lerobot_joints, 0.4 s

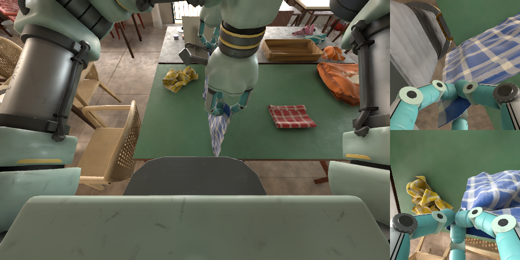R joints 119 11 -111 67 -99 94 53, 634 -63 1139, 27 0 -96, -83 50 -24, 0, tips 0 -8 143, 6 5 141, -4 7 141. L joints 109 1 -73 110 -109 123 76, 305 -64 1138, 1 0 -100, 100 9 1, 0, tips 0 7 142, 0 -3 140, -10 2 143. Torso joints 370. Base. Head 0 58. Camera 95 0 1389, 53 0 -85, 0 -100 0
{"right_j1.pos": 118.8, "right_j2.pos": 11.1, "right_j3.pos": -111.0, "right_j4.pos": 66.7, "right_j5.pos": -99.0, "right_j6.pos": 93.6, "right_j7.pos": 53.1, "right_grip.pos": 0, "right_thumb_x.pos": 0.0, "right_thumb_y.pos": -8.4, "right_thumb_z.pos": 143.5, "right_index_x.pos": 5.7, "right_index_y.pos": 5.2, "right_index_z.pos": 141.5, "right_middle_x.pos": -4.2, "right_middle_y.pos": 6.6, "right_middle_z.pos": 141.4, "left_j1.pos": 109.0, "left_j2.pos": 1.3, "left_j3.pos": -72.8, "left_j4.pos": 110.4, "left_j5.pos": -109.2, "left_j6.pos": 123.3, "left_j7.pos": 76.1, "left_grip.pos": 0, "left_thumb_x.pos": 0.0, "left_thumb_y.pos": 7.4, "left_thumb_z.pos": 142.0, "left_index_x.pos": 0.5, "left_index_y.pos": -2.7, "left_index_z.pos": 139.9, "left_middle_x.pos": -10.0, "left_middle_y.pos": 2.1, "left_middle_z.pos": 142.9, "t1.pos": 369.5, "forward.pos": 0.0, "left.pos": 0.0, "turn_left.pos": 0.0, "pan.pos": 0.0, "tilt.pos": 58.0}

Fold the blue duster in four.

{"right_j1.pos": 114.3, "right_j2.pos": 14.7, "right_j3.pos": -111.6, "right_j4.pos": 72.6, "right_j5.pos": -101.9, "right_j6.pos": 87.8, "right_j7.pos": 58.9, "right_grip.pos": 17, "right_thumb_x.pos": 0.0, "right_thumb_y.pos": 15.2, "right_thumb_z.pos": 127.1, "right_index_x.pos": -19.3, "right_index_y.pos": -10.9, "right_index_z.pos": 119.4, "right_middle_x.pos": 19.8, "right_middle_y.pos": -11.4, "right_middle_z.pos": 118.4, "left_j1.pos": 103.3, "left_j2.pos": -1.0, "left_j3.pos": -77.2, "left_j4.pos": 112.4, "left_j5.pos": -113.8, "left_j6.pos": 119.0, "left_j7.pos": 80.3, "left_grip.pos": 18, "left_thumb_x.pos": 0.0, "left_thumb_y.pos": -12.7, "left_thumb_z.pos": 128.5, "left_index_x.pos": -21.1, "left_index_y.pos": 12.3, "left_index_z.pos": 118.1, "left_middle_x.pos": 21.6, "left_middle_y.pos": 12.7, "left_middle_z.pos": 116.9, "t1.pos": 369.5, "forward.pos": 0.0, "left.pos": -0.2, "turn_left.pos": 0.0, "pan.pos": -0.2, "tilt.pos": 57.9}
